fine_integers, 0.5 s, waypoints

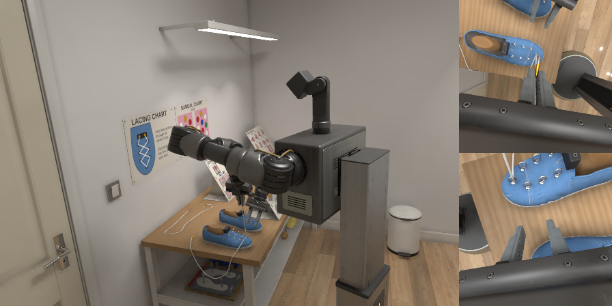R 490 -89 75, 3 54 -84, 96 21 17, 36. L 431 38 247, 16 -27 -95, -95 -31 -7, 5. Base. Camera -529 1066 852, 68 -69 -25, -72 -69 -7
48999,-8910,7549,-16715,-21727,-6668,3612,43115,3840,24669,24037,-17697,4469,483,0,0,0

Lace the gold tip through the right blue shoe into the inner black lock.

49551,-9313,7266,-16608,-21510,-7302,3612,37869,9541,38904,26851,-17448,1331,0,1,-2,16
